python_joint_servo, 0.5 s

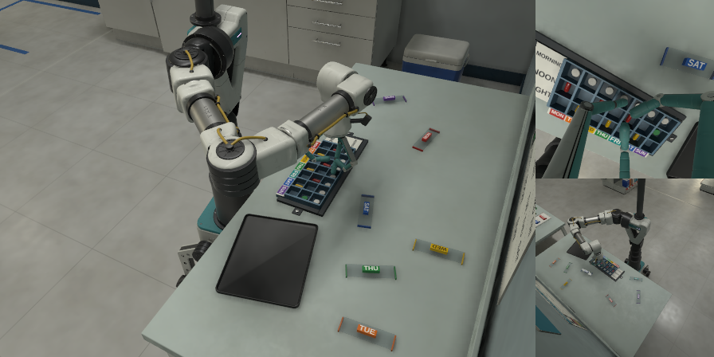R joints 91 52 -83 117 -91 94 -18, 433 -155 884, 0 0 -100, -13 -99 0, 8, tips 0 0 200, 14 8 146, -14 8 146. Torso joints 283. Base. Camera 668 -1089 1744, -32 67 -68, 93 37 -7
arm.servo_j([1.585, 0.911, -1.455, 2.043, -1.594, 1.642, -0.314])
arm.gripper.move(0.008)
arm.move_thumb(0.000, 0.000, 0.200)
arm.move_index(0.014, 0.008, 0.146)
arm.move_middle(-0.014, 0.008, 0.146)
torso.move(0.283)
base.move(0.000, 0.000, 0.000)

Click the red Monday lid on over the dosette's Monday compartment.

arm.servo_j([1.616, 0.811, -1.449, 2.093, -1.559, 1.665, -0.163])
arm.gripper.move(0.009)
arm.move_index(0.014, 0.008, 0.147)
